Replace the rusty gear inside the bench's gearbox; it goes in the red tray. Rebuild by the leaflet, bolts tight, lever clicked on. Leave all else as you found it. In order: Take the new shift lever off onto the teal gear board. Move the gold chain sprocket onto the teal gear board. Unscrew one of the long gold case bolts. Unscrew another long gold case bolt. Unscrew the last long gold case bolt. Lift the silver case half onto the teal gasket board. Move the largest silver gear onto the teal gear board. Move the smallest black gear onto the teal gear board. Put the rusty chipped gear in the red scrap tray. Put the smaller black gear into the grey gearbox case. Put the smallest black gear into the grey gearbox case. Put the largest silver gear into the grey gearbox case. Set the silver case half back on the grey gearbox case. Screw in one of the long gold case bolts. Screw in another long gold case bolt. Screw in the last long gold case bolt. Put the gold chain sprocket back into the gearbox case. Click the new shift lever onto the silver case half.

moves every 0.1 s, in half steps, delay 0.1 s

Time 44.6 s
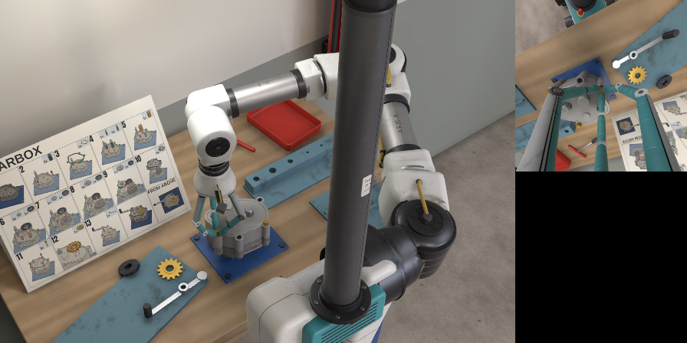C548 R480807486500600500402500522006t500490699i507505699m493505699e561727520

R500498496500608500500t500499500i501501500m498501500e506496500
R500498498500646500500t500498500i502501500m498501500
R500498498500660500500t500498500i502501500m498501500
R498498498500664500500e506492500
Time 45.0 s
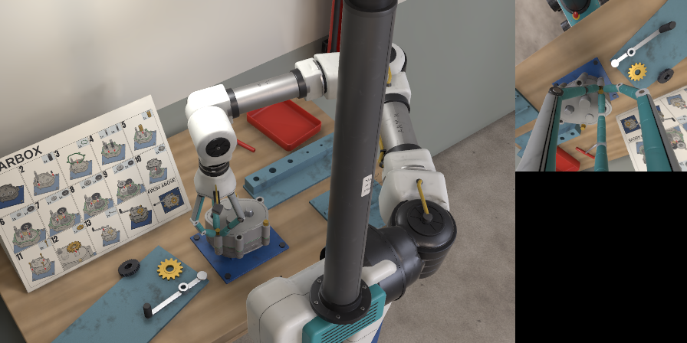C548 R481807486500600500414500550010t500488699i509507699m490507699e561726520

R498498498500666500500i501501500
R498498498500666500500i502500500m499500500
R500498498500666500500e504488498
R500498498500666500500t500499500m499500500
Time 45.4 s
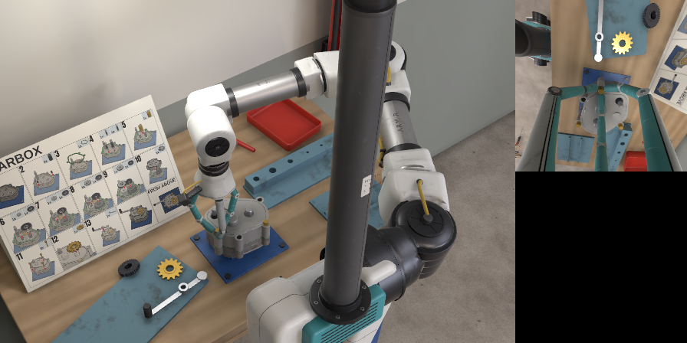C548 R480807486500600500484500599013t500487699i510508699m489507699e561725520

R500498496502666500500i501500500
R500498496502668500500
R500498496500668500500e502490498
R500498498500668500500
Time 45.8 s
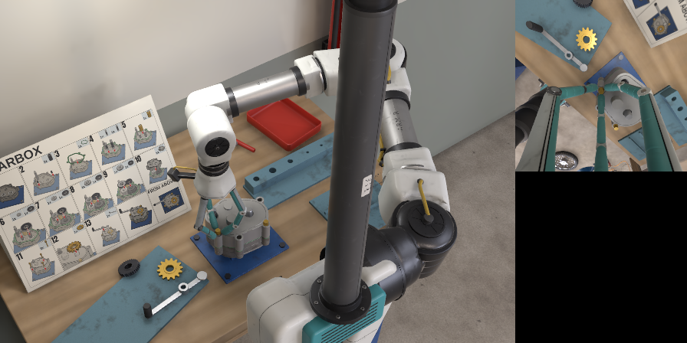C548 R480807486500600500567500574015t500486699i512507699m488507699e561723520

R500498498500666500500
R498498498502666500500
R498498498502666500500e502486498
R498498496502666500500
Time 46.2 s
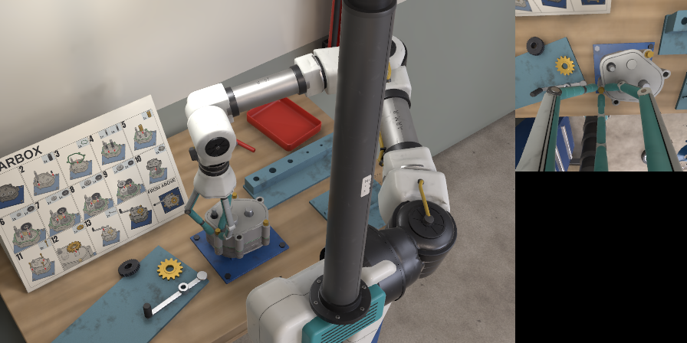C548 R481807486500600500600500494015t500486699i512507699m488507699e561721520

R500498496500668500500
R500498496500668500500
R500498498500668500500
R500498498500666500500t500502500i498499500m502498500e504486498
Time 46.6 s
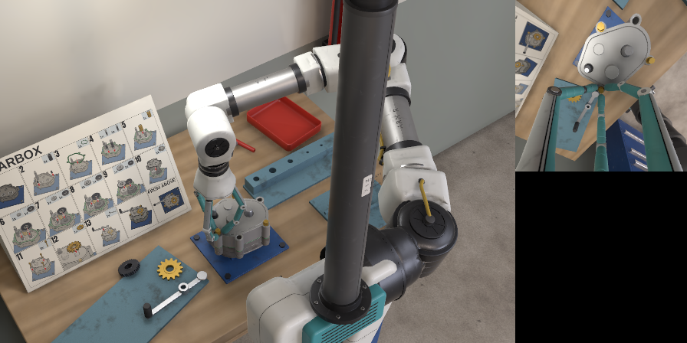C548 R481807486500600500558500418015t500486699i512507699m488507699e561719519

R500498498500666500500t500504500i496498500m504497500
R500498498502666500500
R498498498500666500500t500504500i496498500m504498500
R498498496500658500500t500499500i496497500m500500499e500484496
